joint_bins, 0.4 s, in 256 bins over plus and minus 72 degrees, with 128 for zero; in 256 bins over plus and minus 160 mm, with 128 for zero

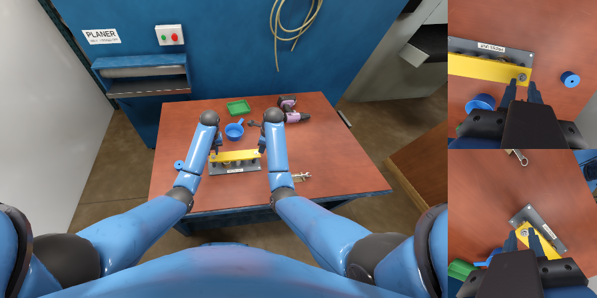R joints -2 26 89 0 -114 117, 581 -195 164, 2 0 -100, -91 41 -2, 26. L joints -18 28 85 0 -114 -155, 563 55 161, 0 0 -100, -11 99 0, 26. Torso joints 830. Base. Head 0 55. Camera 102 0 845, 57 0 -82, 0 -100 0

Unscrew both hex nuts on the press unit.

124 130 118 128 135 130 70 128 127 124 128 133 128 71 128 128 128 128 128 128
